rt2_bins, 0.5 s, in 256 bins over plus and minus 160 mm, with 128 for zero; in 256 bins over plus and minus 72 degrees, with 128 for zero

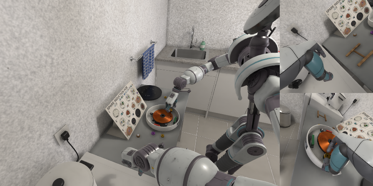R 456 -143 829, 1 0 -100, 47 88 0, 13, tips 24 34 133, 26 83 136, 9 54 92. L 521 501 955, 0 0 -100, -95 31 0, 50, tips 21 -10 153, 21 -106 155, 8 -54 93. Base. Camera 301 879 1702, 33 -76 -56, -93 -37 -4

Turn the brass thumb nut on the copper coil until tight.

0 127 130 128 127 127 208 225 128 128 128 128 128 128 128 128 128 128 128 128 128 128 128 149 128 128 128 128 128 128 128 128 128 128 128 128
